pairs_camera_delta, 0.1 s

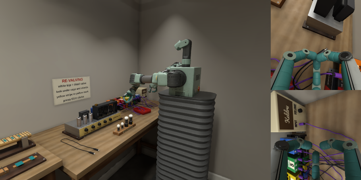R 191 19 1750, -21 72 67, 28 70 -66, 20, tips 0 -18 133, 16 9 132, -15 9 133. L -93 126 1411, -46 81 -37, -80 -56 -22, 1, tips 0 8 130, 8 -1 134, -8 -2 134. Base. Camera 482, 1 -98 -17

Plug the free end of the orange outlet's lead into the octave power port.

R: position x=+0 y=+0 z=+0 thumb thumb_x=+0 thumb_y=+0 thumb_z=+0 index index_x=-1 index_y=+0 index_z=+0 middle middle_x=+0 middle_y=+0 middle_z=-1 | L: position x=-5 y=+0 z=+7 rotation rx=-6.3 ry=+10.7 rz=+2.1 grip=+1 thumb thumb_x=+0 thumb_y=-8 thumb_z=-4 index index_x=-20 index_y=+8 index_z=-17 middle middle_x=+19 middle_y=+8 middle_z=-16
